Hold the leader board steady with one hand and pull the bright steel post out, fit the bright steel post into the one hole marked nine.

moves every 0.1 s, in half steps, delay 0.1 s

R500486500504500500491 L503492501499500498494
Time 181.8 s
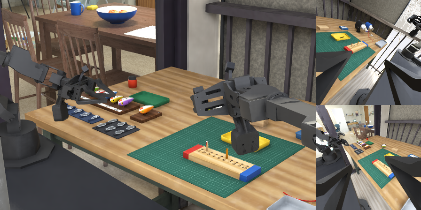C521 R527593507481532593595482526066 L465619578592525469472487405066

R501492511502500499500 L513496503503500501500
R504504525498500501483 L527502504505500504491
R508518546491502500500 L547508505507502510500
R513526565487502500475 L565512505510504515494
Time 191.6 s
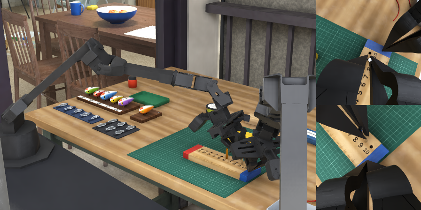C521 R555663550483589543594502534000 L552659563536589471443496418005

hold
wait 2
L501496502500500500500
L499504503
L497512504501500502500
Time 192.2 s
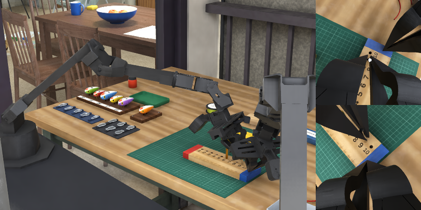C521 R555663550483589543594502534000 L552660563535589471443496418005

L496520502502500504500
L495528503501500506500
L492532502
L492530502501500506500
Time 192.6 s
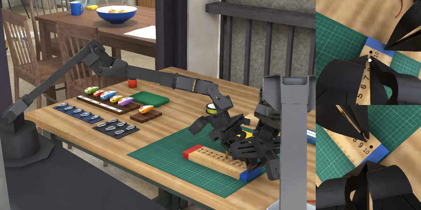C521 R555663550483589543594502534000 L552662563535589471443496418005

L492528502
L498510501501500502500
L503492501501500497500
L503488501
hold
L503486501
hold
L508470498499500494500
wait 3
L508470498499500494521
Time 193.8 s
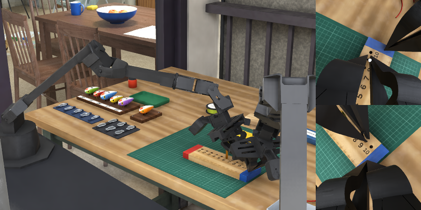C521 R555663550483589543594502534000 L552662563535589471443496418005

hold
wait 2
R501516493 L509466500
R503480501502500499500 L509438500
R504434507506500499500 L510398502499500489500
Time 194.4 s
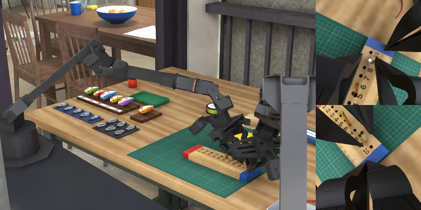C521 R555663550483589543594502534000 L552662563535589471443496418026

R505386504509500500500 L504362507
R509340500513500498530 L496332513499498485519
R517328480 L478326527499498485500
R525352453513500498540 L462342540500498487535
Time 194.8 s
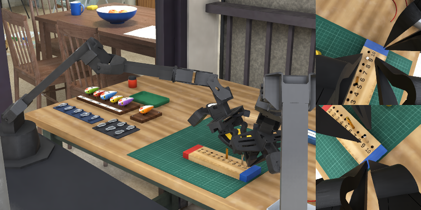C521 R555655548482589542594503534018 L551653563534589471442495418031

R526390442508500498536 L452374543500500491500
R524420445 L457402538
R515442463 L470424524
L483440511
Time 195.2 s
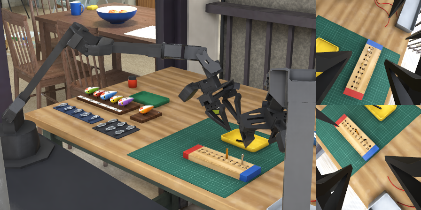C521 R559639541483588544594501534066 L545637569536589471443497418066

R501464493
hold
hold
hold
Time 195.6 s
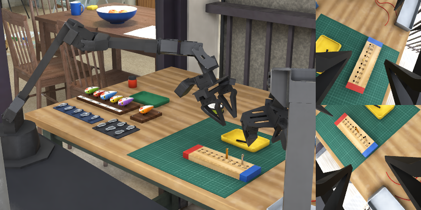C521 R559638538483589543594501534066 L543636571535589471443496418066

hold
hold
hold
hold
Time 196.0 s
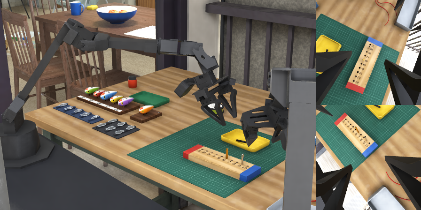C521 R559638538483589543594501534066 L543636571535589471443496418066

hold
hold
hold
hold
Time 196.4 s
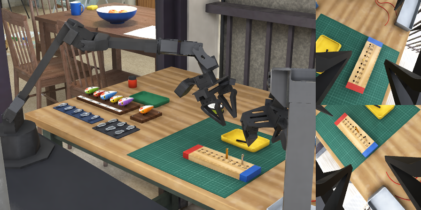C521 R559638538483589543594501534066 L543636571535589471443496418066

done
